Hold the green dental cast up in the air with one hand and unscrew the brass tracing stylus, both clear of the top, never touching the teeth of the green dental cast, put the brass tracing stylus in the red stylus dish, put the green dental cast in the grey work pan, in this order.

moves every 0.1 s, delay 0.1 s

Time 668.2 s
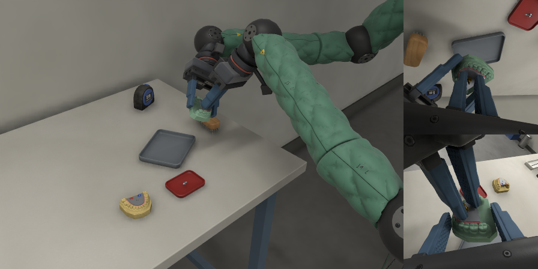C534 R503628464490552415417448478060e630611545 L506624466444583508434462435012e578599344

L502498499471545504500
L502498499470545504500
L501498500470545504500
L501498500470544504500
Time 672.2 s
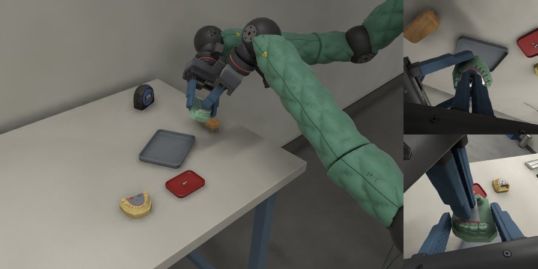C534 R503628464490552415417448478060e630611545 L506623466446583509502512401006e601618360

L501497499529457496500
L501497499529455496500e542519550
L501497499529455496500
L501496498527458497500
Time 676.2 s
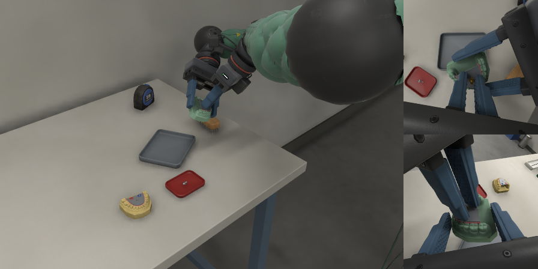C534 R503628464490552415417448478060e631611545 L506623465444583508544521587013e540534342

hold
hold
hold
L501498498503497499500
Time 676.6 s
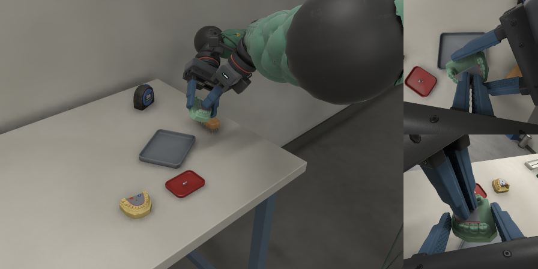C534 R503628464490552415417448478060e631611545 L506624466444583508545521587006e540534343

L501498498513481498500
L501499498523465497500
L501499498529456496500
L500498498530455495500e518545494
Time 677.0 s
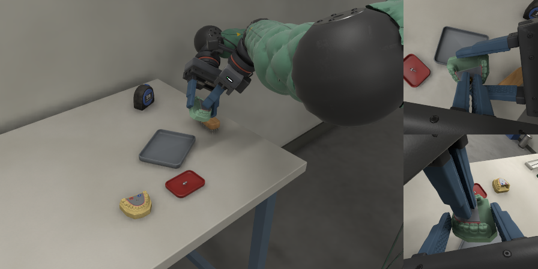C534 R503628464490552415417448478060e630611545 L506624466445583508504493600006e545547339

L500498499530455495500
L500498499529457496500
L501499499529456496500
L501499499529456496500
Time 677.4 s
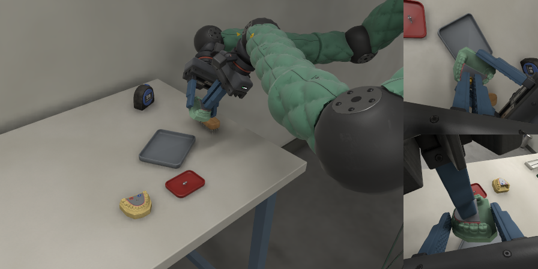C534 R503628464490552415417448478060e630612545 L506623466445583509449459575006e554567337

L501499499529455496500
L500498499529456496500e526541508
L500498499530455496500
L500498499529456496500
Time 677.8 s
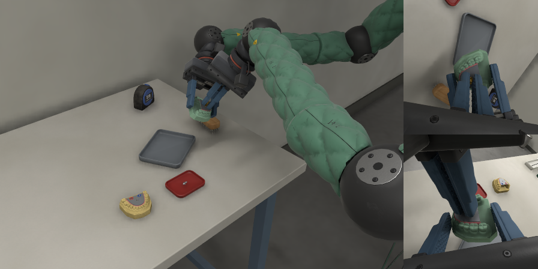C534 R503628464490552415417448478060e630611545 L506623466446584508417445506006e566585339

L501499499529455496500
L500498499529456497500e532538519
L500499499530455497500
L500498499529457496500
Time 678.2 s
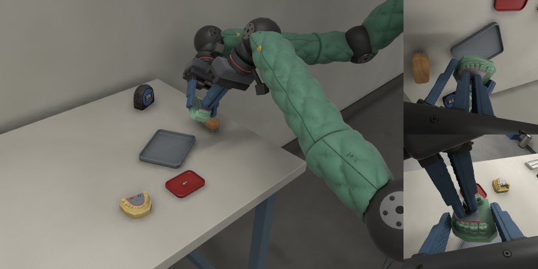C534 R503628464490552415417448478060e630612545 L506624466446583508436465432006e582603346

L500498499529456496500
L500498499529456496500e538531533
L500498499529456497500
L501498498529455496500
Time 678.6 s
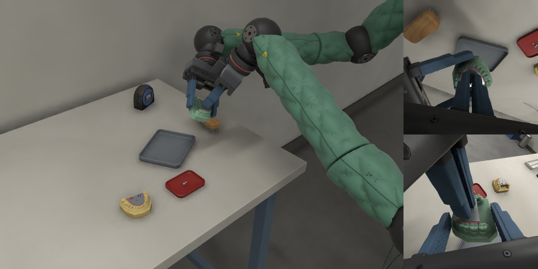C534 R503628464490552415417448478060e630611545 L506623466446584509493506400006e600618360

L501497498529456496500
L501497499529457497500e540518546
L501497499528457497500
L501496498527458496500
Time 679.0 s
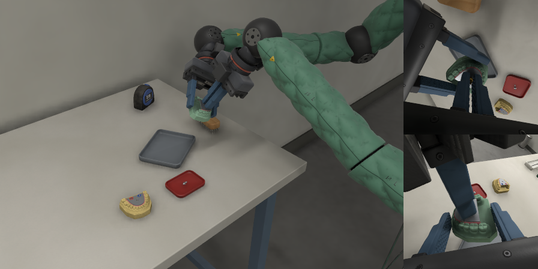C534 R503628464490552415417448478060e630611545 L506623466445583509555544429006e620627379

L501497498517474498500e521504534
L501497498506491500500
hold
hold
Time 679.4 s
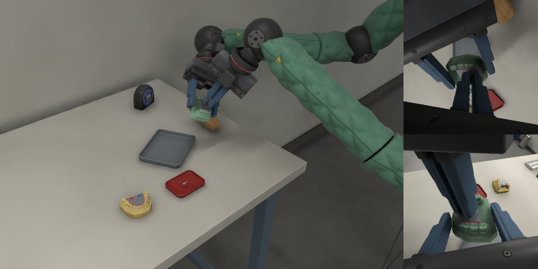C534 R503628464490552415417448478060e630612544 L506623466445583509575553461006e627629388

L500498499499501501510
L500499500497504501507
L500498500487519502500
L501498500476536504500e458489457
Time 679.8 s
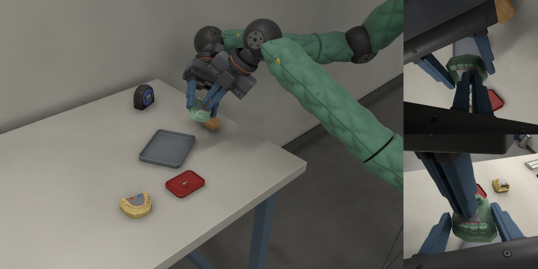C534 R503628464490552415417448478060e630611545 L506624466445583509572552454016e623628384

L501499499472543505500
L501499498471545504500
L501499499470546504500e449473456
L502499500470546504500
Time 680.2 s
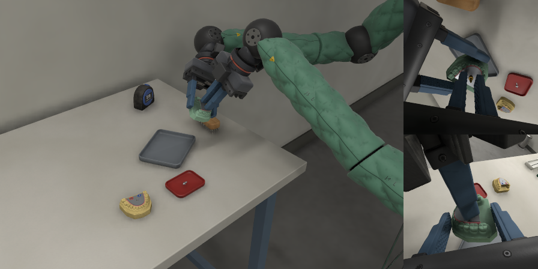C534 R503628464490552415417448478060e630611545 L506623466445583508524526406013e604620363

L502499500470546504500
L503499500470545504500e453464468
L502498499470546504500
L501499498470545503500
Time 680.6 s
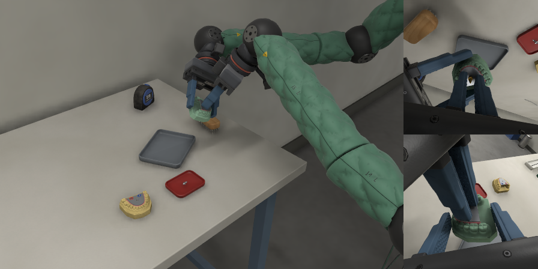C534 R503628464490552415417448478060e630611545 L506623466444583508460481410013e585606348

L501499498469546504500
L502499498470546504500
L502499499470546504500e462456486
L502499499470545504500
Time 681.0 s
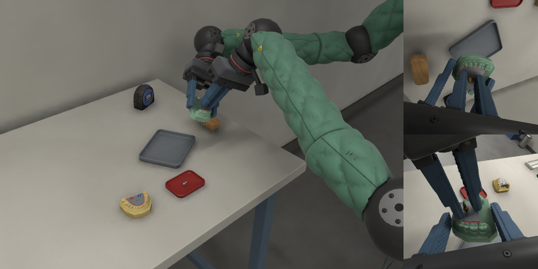C534 R503628464490552415417448478060e630611545 L506623466444583508420449470013e569589340

L501499498470544503500
L502499498470544503500
L501498499471545504500
L501498499471545504500e473454501
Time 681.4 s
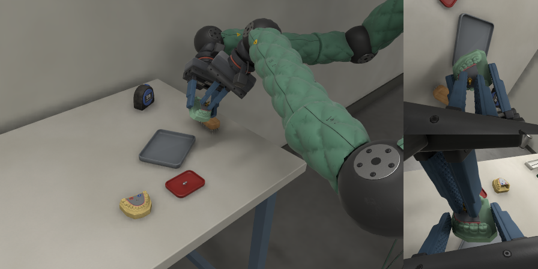C534 R503628464490552415417448478060e630612545 L506624466444583508429448548013e556570337

L501498499471544504500
L501498499470545504500
L502499499471544504500
L501498499471543504500
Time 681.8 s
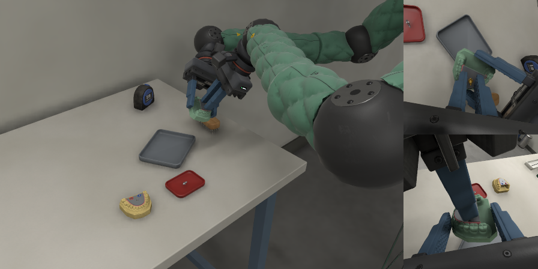C534 R503628464490552415417448478060e631611545 L506624466444583509490483598013e547551338

L501498499470544504500
L502498499472541504500
L502498499483526503500
L501498499494510500500
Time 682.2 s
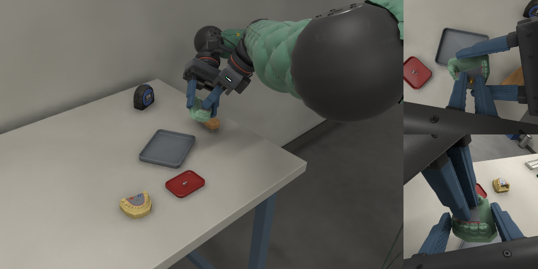C534 R503628464490552415417448478060e631611545 L506623466444582508542519589013e540535342

L501499498
L501498498500500500487
hold
L501499499
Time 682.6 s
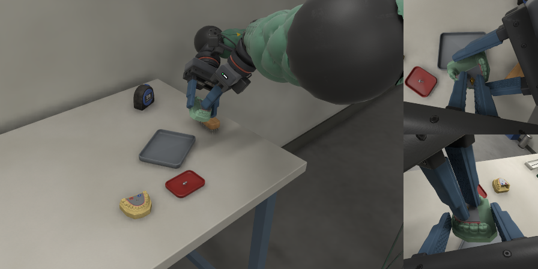C534 R503628464490552415417448478060e631611545 L506623466445583509545521587006e540534342

hold
L500498499503496500500e500503503
L500498499513481498500
L500498499523465496500
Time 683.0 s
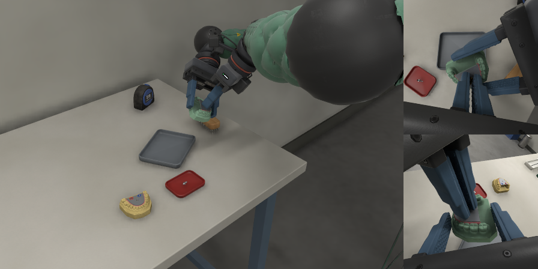C534 R503628464490552415417448478060e630611545 L506623466445583509535513593005e541537341

L501499498528457496500
L500498498529456496500
L500499498530455496500
L500499499530456496500
